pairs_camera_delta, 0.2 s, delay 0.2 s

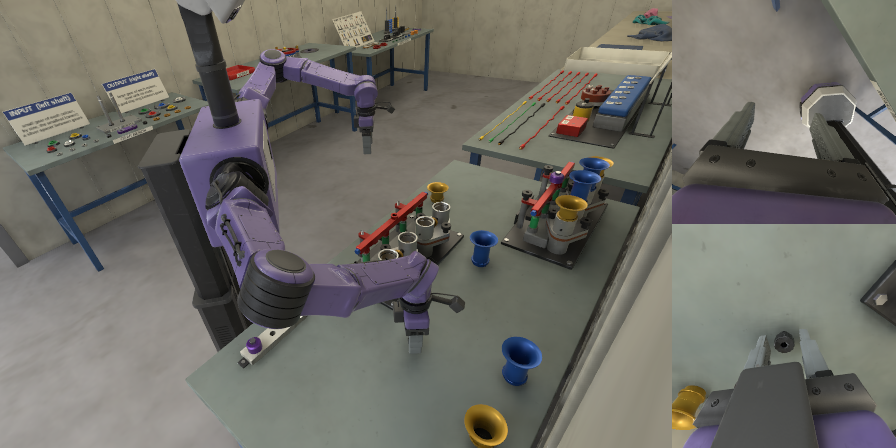R 181 268 886, 10 80 59, 3 -59 80, 44. L 120 -294 1423, 10 80 59, -12 60 -79, 78. Base. Camera 781, -10 -80 -59

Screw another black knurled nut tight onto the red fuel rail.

R: position x=+0 y=+0 z=+0 grip=-44 | L: position x=+0 y=+0 z=+0 | base forward=+0 left=+0 turn_left=+0.0
